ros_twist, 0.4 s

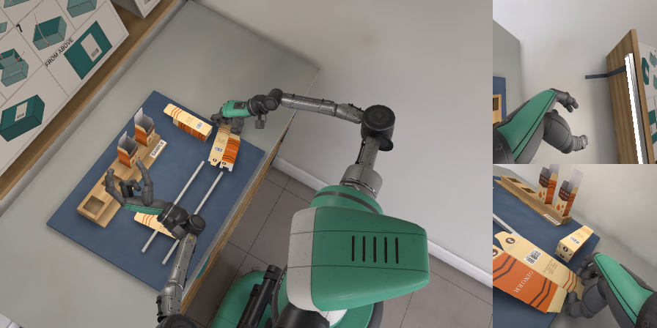R 489 -439 867, 7 22 -97, 98 16 10, 19, tips 15 24 107, 17 71 109, 6 43 75, -10 40 66, -21 39 60. L 602 -20 1199, 67 -56 49, -72 -64 27, 56, tips 15 -12 124, 24 -82 126, 6 -82 125, -10 -40 66, -21 -39 60. Base. Camera 273 420 2336, 6 -47 -88, -90 -41 16

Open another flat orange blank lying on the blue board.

right_twist: {linear: {x: 0.001, y: 0.000, z: 0.007}, angular: {x: 0.00, y: 0.00, z: 0.00}}
right_gripper: {position: 0.021}
right_thumb: {thumb_x: 0.000, thumb_y: -0.007, thumb_z: 0.000}
right_index: {index_x: -0.001, index_y: 0.007, index_z: 0.000}
right_middle: {middle_x: 0.000, middle_y: 0.000, middle_z: -0.007}
right_ring: {ring_x: 0.000, ring_y: 0.000, ring_z: -0.003}
right_little: {little_x: -0.002, little_y: 0.000, little_z: -0.003}
left_twist: {linear: {x: 0.000, y: 0.000, z: 0.000}, angular: {x: 0.00, y: 0.00, z: 0.00}}
left_gripper: {position: 0.056}
left_thumb: {thumb_x: 0.000, thumb_y: 0.000, thumb_z: 0.000}
left_index: {index_x: 0.000, index_y: 0.000, index_z: 0.000}
left_middle: {middle_x: 0.000, middle_y: 0.000, middle_z: 0.000}
left_ring: {ring_x: 0.000, ring_y: 0.000, ring_z: 0.000}
left_little: {little_x: 0.000, little_y: 0.000, little_z: 0.000}
cmd_vel: {linear: {x: 0.000, y: 0.000}, angular: {z: 0.000}}
